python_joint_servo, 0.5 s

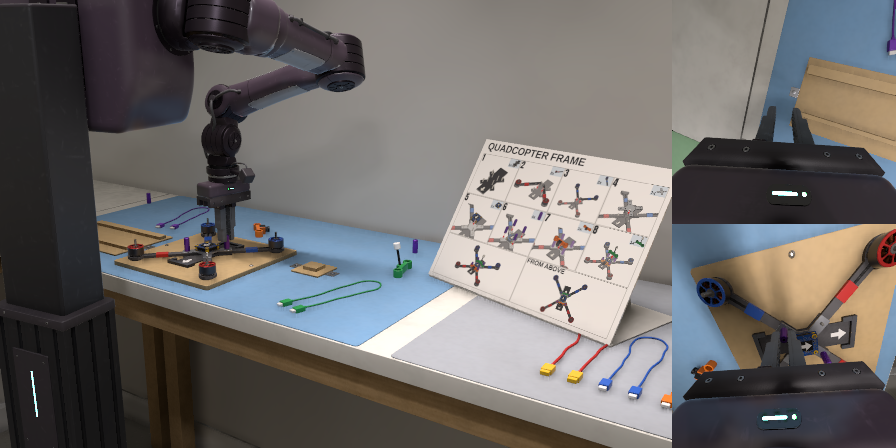R joints 74 16 -107 101 -72 -19 99, 349 -12 53, 0 0 -100, -97 26 0, 10. L joints 95 105 -120 127 -57 -35 -76, 337 456 132, 29 25 -92, 4 -97 -25, 22. Torso joints 870. Base. Camera -895 -925 494, 86 44 -26, 46 -89 -1
right.servo_j([1.297, 0.275, -1.863, 1.760, -1.252, -0.329, 1.729])
right.gripper.move(0.010)
left.servo_j([1.664, 1.835, -2.089, 2.208, -0.995, -0.606, -1.335])
left.gripper.move(0.022)
torso.move(0.870)
base.move(0.000, 0.000, 0.000)

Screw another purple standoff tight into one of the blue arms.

right.servo_j([1.222, 0.298, -1.781, 1.750, -1.316, -0.388, 2.796])
right.gripper.move(0.000)
left.servo_j([1.663, 1.835, -2.092, 2.207, -0.991, -0.606, -1.338])
